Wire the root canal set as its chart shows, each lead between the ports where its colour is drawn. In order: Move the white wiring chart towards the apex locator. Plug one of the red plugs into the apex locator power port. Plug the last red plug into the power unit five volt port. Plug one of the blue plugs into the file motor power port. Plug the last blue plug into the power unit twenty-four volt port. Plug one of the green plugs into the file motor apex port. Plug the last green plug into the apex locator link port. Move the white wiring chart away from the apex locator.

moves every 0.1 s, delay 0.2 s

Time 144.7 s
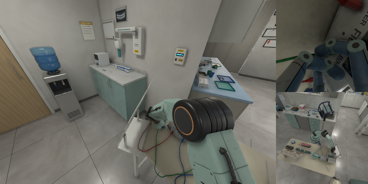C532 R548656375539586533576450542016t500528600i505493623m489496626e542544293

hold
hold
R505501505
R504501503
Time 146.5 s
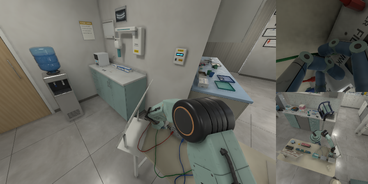C532 R547657373538586533576450542014t500528600i507498627m490501629e541543291

R503494501i524520502m480516501
R501492500t500468508i510508500m492506500
R501487500t500478505i505508501m500499500
R501481499500501501500t500484503m503497500
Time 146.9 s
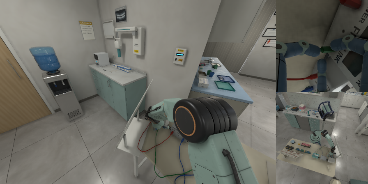C532 R547655373538586533576450542035t500482629i525512632m473516633e541542290

R503475494500503504500t500494501i502507502
R505468489501505507500t500506500
R507458486500510511500t500509499i500506501
R507450486498514514500t500508499i500504501
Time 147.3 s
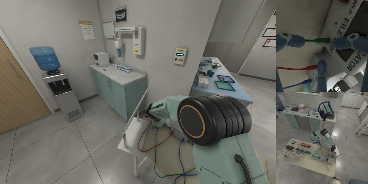C532 R547647372537587533577452542053t500460634i529515632m473515633e543537286

R504444486497516516500i498498500
R500441487498516516500i497495500
R495439490499516516500i498495499
R490439493500515515500
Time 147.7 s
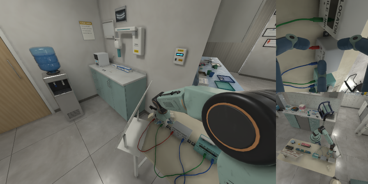C532 R549627366525593527591468527048t500470633i529520633m474515633e548527274

R486440495501514514500
R483441496502513514500i499500500
R481441497503513513500
R479442497504512513500
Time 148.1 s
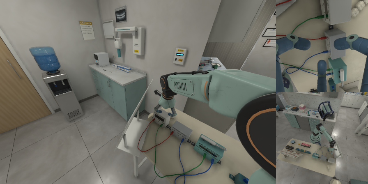C532 R545601362509597524599489506045t500470633i527515633m474515633e552521263

R474445496505512513500
R470450494506513513500
R464459490507513513500
R459470487508513513500
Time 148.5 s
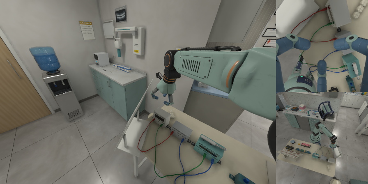C532 R535575360495595529599509488044t500470633i526515633m474515633e552518256

R460485486507511510500
R467497486506508508500
R476502490504505505500
R485502493502502503500
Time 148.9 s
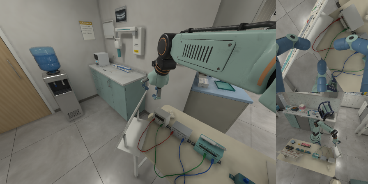C532 R518562356485590541592528471044t500470633i526515633m474515633e552515247

R493502497501501502500
hold
R500500500
hold
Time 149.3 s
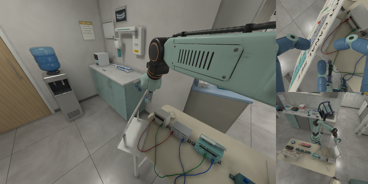C532 R511563352483587546588534468044t500470633i526515633m474515633e553513242

R500501501t500506500i496497500m504498500
R500507503
R500514506t500505500i496497500m505497500
R499519508500499500500t500503500i495497500m504497500
R498521510t500503500m504497500
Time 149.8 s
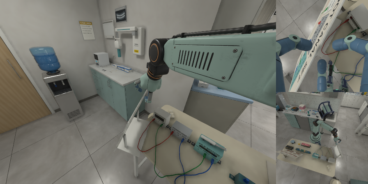C532 R511564353483587546588535468037t500475633i523513633m476514633e553514243

R497520510i495498500m505498500
R497516508t500503500i495498500m505498500
R498512506t500503500i495497500m505498500
R498509504t500504500i496497500m504497500
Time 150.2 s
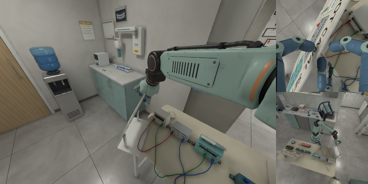C532 R510572357482587546588534468027t500478633i518511633m481511633e552515247

R499504502t500504500i496497500m504497500
Rt500504500i495497500m504497500
R500500500t500504500i495497500m505497500
Rt500505500i495497500m505497500
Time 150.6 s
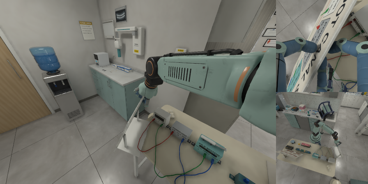C532 R509576359482587546588535469016t500483633i513507633m486508633e551515249

Rt500499500i495497500m505497500
Ri495497499m505497499
Rt500501499i499500499m501500499
Rt500508496i493496494m507496494
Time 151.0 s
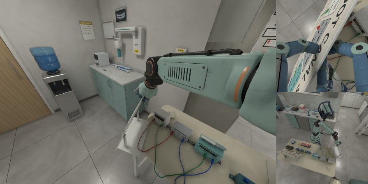C532 R509576359482587546588535469005t500486633i507504633m492504633e551515249

Rt500514492i486493487m514493487
Rt500516489i482490482m518490483
Ri483490483
hold
hold
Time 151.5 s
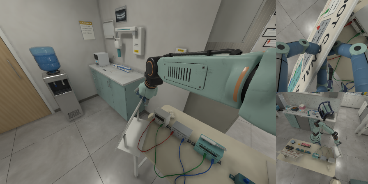C532 R509576359482587546588535468001t500488632i505503632m494503631e551515249

R494498502500500498500
R488495504499500495500
R480492507499500493500i483489483
R474489509498500493500
R468488506498500493500
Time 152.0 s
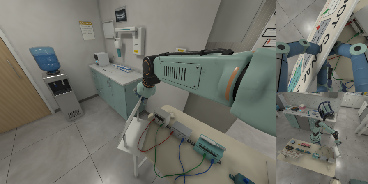C532 R507575360486588545590531468001t500488632i505504632m494504632e549516251

R463486499498499494500
R458487488499498496500
R458488479500497498500
R470487470500492500500
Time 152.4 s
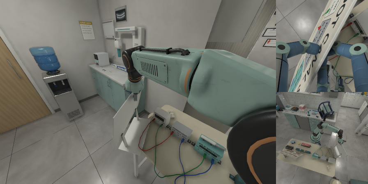C532 R493572361495591542592520468001t500488632i505504632m494504632e541521260

R488485465500486501500
R508483466500482501500i483489483
R522483469500481501500
R530484473499481501500
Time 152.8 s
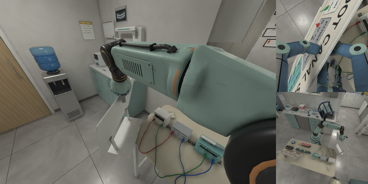C532 R481567350492591541596518479001t500488632i505504632m494504632e540519256

R534484474499481500500
R536486475499481500500
R539488476499481500500
R543490478499481500500
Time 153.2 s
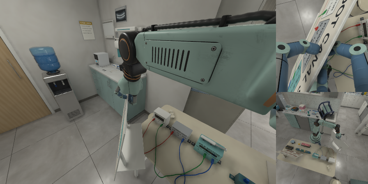C532 R491561338480591537598518507001t500488632i505504632m494504632e552513242

R546492480499482500500
R549496482499483500500
R551499484499483500500
R551500486499484500500
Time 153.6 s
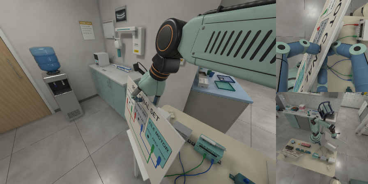C532 R509557328471591530592518534001t500488632i505504632m494504632e559512229

R551501487499485500500
R549502488499485500500
R545504489499487500500
R539507491499489499500
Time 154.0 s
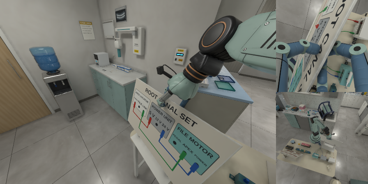C532 R531558322464591522581519555001t500488633i505504632m494504632e556511221

R531509493499490499500
R521512495499493500500
R512513497
R505511498500499500500
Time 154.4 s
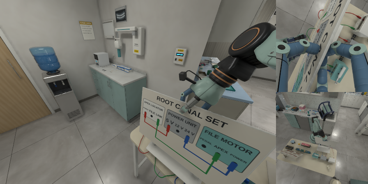C532 R547561318461591515570518569001t500488633i505504632m494504632e552511223

R501506499
R501502500
R501499500
hold
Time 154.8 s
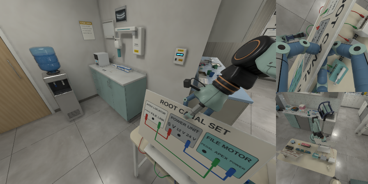C532 R550566317460591514568518571001t500488633i505504632m494504632e552511224

hold
R502501498499500499500
R504505497
R505507497499501500500
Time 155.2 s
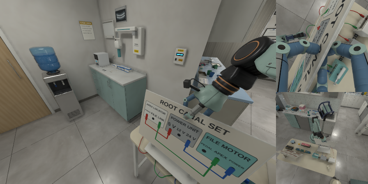C532 R550567317461591514568518571001t500488633i505504632m494504632e552511224

R504507497499501500500
R503506498499500500500
R502505499
R503502501499500501500
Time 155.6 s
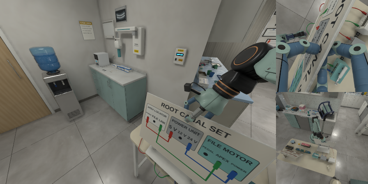C532 R552570316461591514568518570001t500488633i505504632m494504632e552511224

R504502504498500501500
R508503508497500502500
R511504512496500504500
R514505514495500505500
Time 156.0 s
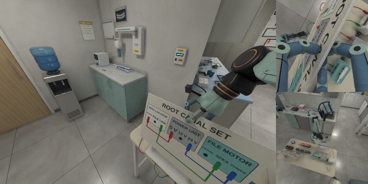C532 R553571317461591512568520570001t500488633i505504632m494504632e552511226

R514504514495500505500
R512504513496500504500
R510503511496500503500
R508503507497500502500
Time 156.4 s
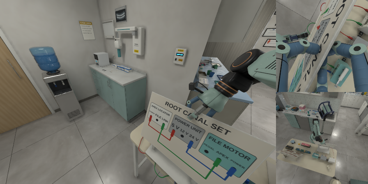C532 R558573322455589506567529569001t500488633i505504632m494504632e556512237

R505502505498500502500
hold
R500501501
R500501500
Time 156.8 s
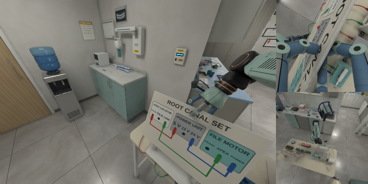C532 R562574326451587503565534567001t500488633i505504632m494504632e559514244

hold
R500503500t500511492i487492488m513492488
R500502500t500504498i495497497m505497497
R501499500t500499500i501500500m499500500
R503496500t500497500i503502500m497502500
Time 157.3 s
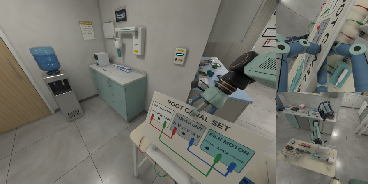C532 R562574326451587503565535567001t500488633i505504632m494504632e559514244

R505492500t500495500i504503500m496503500
R508486500t500484499i515509500m485508500
R511481500t500477503i525514507m476514507
R514475499t500477511i526514513m475514513
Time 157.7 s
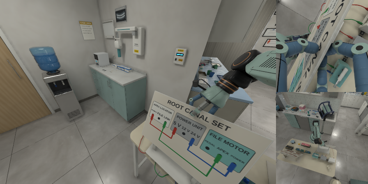C532 R563572326451587502565535567007t500484633i508505632m492505632e559514244

R515470499501499499500t500486511
R508465500503496496500
R499463502506492493500t500499503
R493461504508489492500
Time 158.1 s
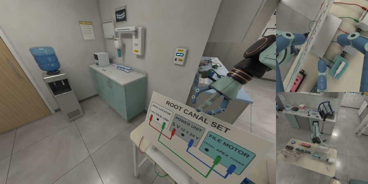C532 R569562325452588503565534568065t500458643i535520644m466520644e560515246

R490463505509488492500
R488468506508490493500
R488474506507492495500
R490483505505494497500
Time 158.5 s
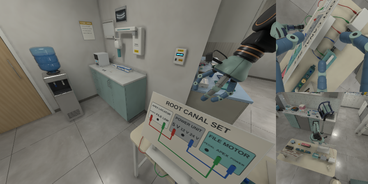C532 R567546327461592506557518580069t500457646i537521645m463521645e560515246

R493489503503496498500
R496494502
hold
hold
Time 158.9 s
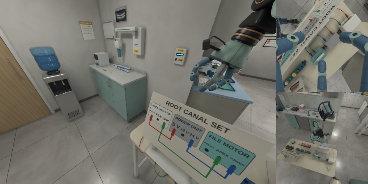C532 R563537329467594510550509586069t500457646i537521645m463521645e559515247

hold
hold
hold
hold
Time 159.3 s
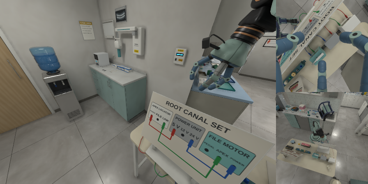C532 R563537329466594510550508586069t500457646i537521645m463521645e559515247

hold
hold
hold
hold
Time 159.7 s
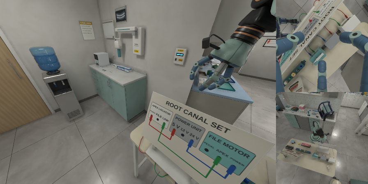C532 R563537329466594510550508586069t500457646i537521645m463521645e559515247

done
